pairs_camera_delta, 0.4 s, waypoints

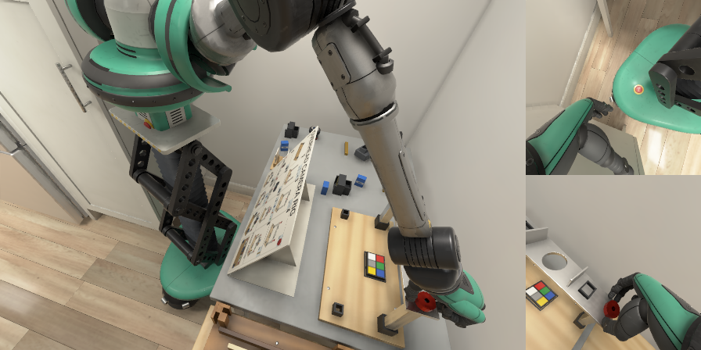R 301 228 440, -2 71 71, 99 10 -7, 35, tips 15 22 124, 23 71 125, 7 72 125, -10 41 66, -22 39 60. L -443 53 1283, -48 85 22, -63 -16 -76, 96, tips 15 12 123, 21 -106 124, 4 -106 125, -13 -107 122, -28 -104 102. Base. Camera 1484, 3 -70 -72

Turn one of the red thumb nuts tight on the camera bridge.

R: position x=-1 y=+2 z=+0 rotation rx=+1.5 ry=-34.2 rz=-34.8 grip=+1 thumb thumb_x=+0 thumb_y=+0 thumb_z=+0 middle middle_x=+0 middle_y=-1 middle_z=+0 ring ring_x=+0 ring_y=+0 ring_z=+0 little little_x=+0 little_y=+0 little_z=+0 | L: position x=+0 y=+0 z=+0 thumb thumb_x=+0 thumb_y=+0 thumb_z=+0 index index_x=+0 index_y=+0 index_z=+0 middle middle_x=+0 middle_y=+0 middle_z=+0
